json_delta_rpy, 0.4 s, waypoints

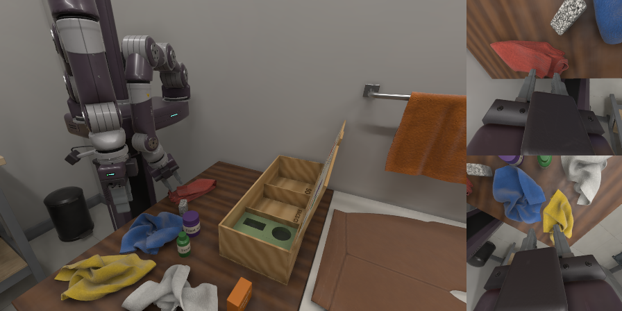R 333 -319 191, 0 0 -100, 71 -70 0, 36. L 236 -55 78, 3 41 -91, -48 -79 -37, 35. Base. Camera 813 -585 532, -46 79 -41, 87 50 -1

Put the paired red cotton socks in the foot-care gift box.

{"right": {"position": {"x": -0.1, "y": 0.0, "z": 0.1}}, "left": {"position": {"x": 1.7, "y": -14.9, "z": 40.1}, "rotation": {"roll": -2.2, "pitch": 5.2, "yaw": 4.2}, "grip": 0.41}, "base": {"forward": 0.0, "left": 0.1, "turn_left": 0.0}}
